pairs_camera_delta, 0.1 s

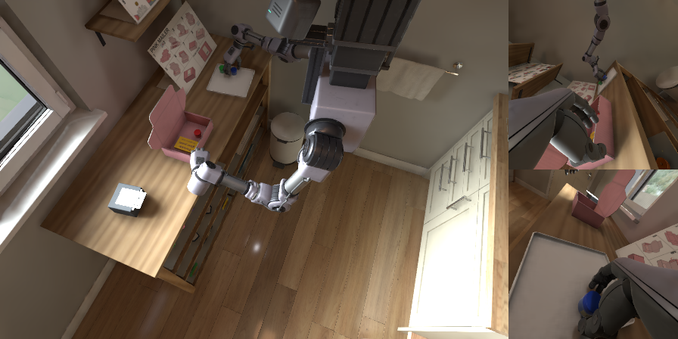R -118 -566 1725, 2 47 88, -77 57 -29, 52, tips 15 13 124, 24 80 126, 5 81 125, -11 40 66, -27 38 59. L -229 -35 1340, -24 6 97, -12 99 -9, 35, tips 15 -21 125, 23 -71 125, 5 -72 125, -13 -72 121, -33 -73 110. Base. Camera 1286, -2 -47 -88

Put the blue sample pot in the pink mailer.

R: position x=+0 y=+1 z=+1 rotation rx=+0.1 ry=+0.0 rz=+0.0 grip=+1 thumb thumb_x=+0 thumb_y=+0 thumb_z=+0 index index_x=+0 index_y=+0 index_z=+0 middle middle_x=+0 middle_y=+0 middle_z=+0 ring ring_x=+0 ring_y=+0 ring_z=+0 little little_x=+0 little_y=+0 little_z=+0 | L: position x=+0 y=+0 z=+0 grip=+1 thumb thumb_x=+0 thumb_y=+0 thumb_z=+0 index index_x=+0 index_y=+0 index_z=+0 middle middle_x=+0 middle_y=+0 middle_z=+0 ring ring_x=+1 ring_y=+1 ring_z=+0 little little_x=+0 little_y=+0 little_z=+0 | base forward=+0 left=+0 turn_left=+0.0
